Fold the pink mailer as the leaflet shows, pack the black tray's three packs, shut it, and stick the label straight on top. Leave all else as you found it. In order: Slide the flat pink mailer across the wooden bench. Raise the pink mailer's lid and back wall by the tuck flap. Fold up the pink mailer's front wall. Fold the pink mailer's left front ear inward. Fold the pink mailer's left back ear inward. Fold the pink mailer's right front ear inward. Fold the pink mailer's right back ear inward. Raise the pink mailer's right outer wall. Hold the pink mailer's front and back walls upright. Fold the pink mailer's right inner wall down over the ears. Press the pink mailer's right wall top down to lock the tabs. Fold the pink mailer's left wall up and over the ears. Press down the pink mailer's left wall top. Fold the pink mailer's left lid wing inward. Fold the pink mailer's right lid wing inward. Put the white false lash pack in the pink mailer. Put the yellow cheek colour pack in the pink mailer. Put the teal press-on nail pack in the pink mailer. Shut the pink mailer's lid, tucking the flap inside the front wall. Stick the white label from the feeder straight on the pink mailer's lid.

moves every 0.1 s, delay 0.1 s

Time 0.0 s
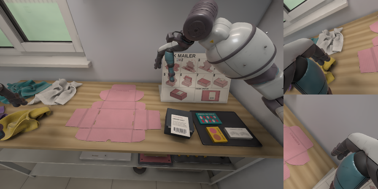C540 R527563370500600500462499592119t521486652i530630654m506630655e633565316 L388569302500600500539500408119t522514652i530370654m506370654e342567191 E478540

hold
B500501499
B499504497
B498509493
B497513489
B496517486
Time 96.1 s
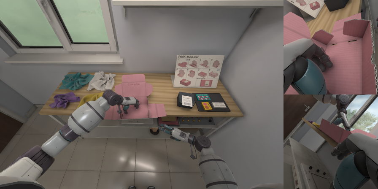C550 R547708328449575542431435531119t521486652i530630653m505630654e593649193 L476682363499600501420500441074t521489653i530394654m506394654e383632262 E501550

R491509538 Lt497497500i499500501
R492490531 Li499500500m501506501
R493473516 Lt498497500i499500500
R494464505
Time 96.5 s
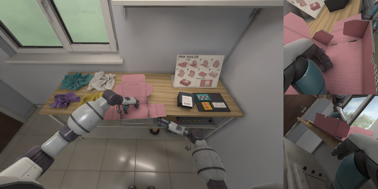C550 R543708340447573543432433530119t521486652i530630653m505630654e588653207 L476682362500600501419501441073t521489653i530395655m506395654e383632261 E501550

R494461501 Lt498496500i499500500
R493461504m500501500
R492461507m500502500
R489462509 Lt499496500i499501500
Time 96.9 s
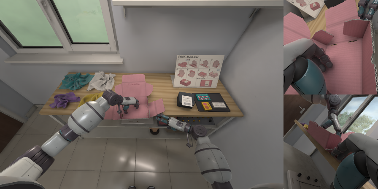C550 R541692341448574543431434530119t521486652i530630653m506629654e592652204 L476682363500600501419500441073t520489653i530395655m506395654e383632262 E501550

R487464509
R483470508m500502500
R480476507i500503499m499500500
R476482505m500499500 Lm501506501
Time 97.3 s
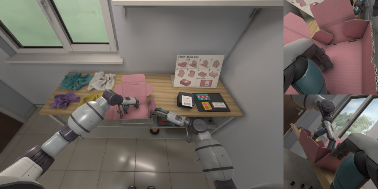C550 R535677344447574542432434530119t521486652i530627654m506631654e595651205 L476682363500600501419500441073t521489653i530395654m506395654e383632262 E501550

R475487505i500503499m500499500 Li499502500
R480492504i501503499 Lt500496500
Ri501503499
R510497501499500499500i501503499
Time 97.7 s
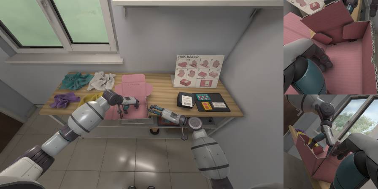C550 R526672345447574543432434530119t521486652i530629654m506630654e593652207 L476682363500600501419500441073t521489653i530395654m506395654e383632262 E501550

R531492500497500496500 Lt500495501i499502501m501506501
R542484499496500492500
R542478498494500489500
R532473497492500487500
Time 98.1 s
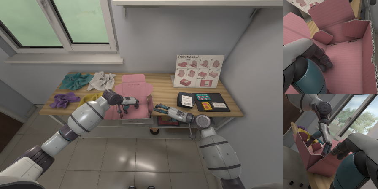C550 R539667344453579540427440533119t521486652i530631653m506630654e602648207 L476682363500600501419500441072t521488654i529396655m506395655e383632262 E501550

R520469497491501486500i500499500 Li500502500
R512467497491501485500
R509467497491501485500e530481525
R506476498493501489500e519487521
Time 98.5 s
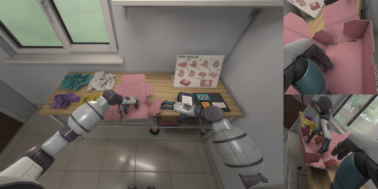C550 R549654341472591530417461540119t521486652i530630653m506630654e620639213 L476682363500600501419500441072t521488654i530396655m506395655e383632262 E501550

R502489500496500495500e508494511 Lt500496499
hold
hold
R500502502500500500500i500498501 L496516496
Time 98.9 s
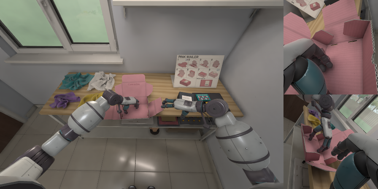C550 R550649340479594526415469542119t521486652i530630653m506630654e625635218 L476682363500600501419501441073t521489653i530396655m506396655e383632262 E501550

Rt500504501i500491502m500496500 L496498496t500499500i500498500m501502501
Rt500507501i500488501m500492500 L496476494t500505501i500494500m501497501
Rt500510501i500487500m500490500 L493456495497498501500t500512500i500489499m500491500
R496500501t500510501i500489500m500490500 L489449495498496497500t500514500i500488500m499486499e486489500
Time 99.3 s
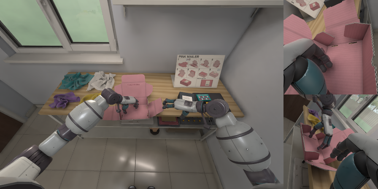C550 R550649340479594526415469542109t521492653i530619655m506624654e625635217 L475675360498600499420498441077t521491653i530391655m507395656e381631260 E501550

R479502507496500498500t500510500i500490500m500490500 L478464492498492493500t500513500i500489500m499486499
R460503516493500495500t500510500i500494500m500489500 L469479491498489489500t500512500i500494501m499487499
R449500522493500493500t500511500i500495500m500489500e472514555 L463487493498487487500t501511499i500490499m500488500
R447502522493500493500t500503500m500499500e465514554 L462492494498487486500t501508499i500492499m500491500
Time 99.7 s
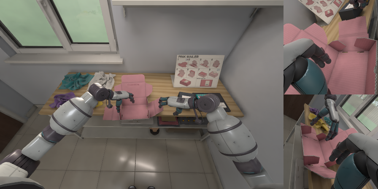C550 R539649345483596520413476544084t522505653i530608654m506611654e621637227 L466660357510599498428506431110t521508653i530378655m506377655e373627256 E501550

R448501521493500494500t500512500i500489500m500497500e463512554 L464494493498487486500
R449501520493501494500t500501500i500498500m500497500e462508554 L467495493498487487500
R450502520493501494500i499500500m500499500e459505552 L471499495496487487500i500499500
R449501522493500494500t500499500i500504500m500498500e457502550 L475501498495487487500
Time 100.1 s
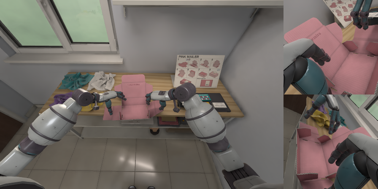C550 R518649353493599510412489546071t521512653i530602655m506606654e606642250 L452657355529596500444517419119t522514652i530372654m506370655e363623240 E501550

R450505522493500494500m500498500 L479506501493488488500
R452512520493500494500 L483510502491489488500
R462526515495500495500 L488512504490489488500
R474539509497500497500 L492514505490489488500
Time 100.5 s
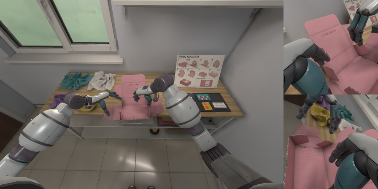C550 R498652361502600500412502547072t522512653i530604655m506604654e588642270 L445658355547588497463516409119t522514652i530370653m506370655e362623231 E501550

R488550503 L495515506490490489500
R497552500 L496515507489490489500
R501549499 L497519508489490489500
R501542499e497509483 L499525508490491488500
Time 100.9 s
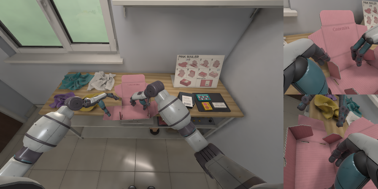C550 R493672363504600497412505547072t522512653i530604655m506604654e581644270 L443664358562578492479506402119t522514652i530370653m506370655e365627229 E501550

R501533499 L504535510493494487500
R501526498 L509542510495496487500
R502515499 L509530507498497491500
L504514503
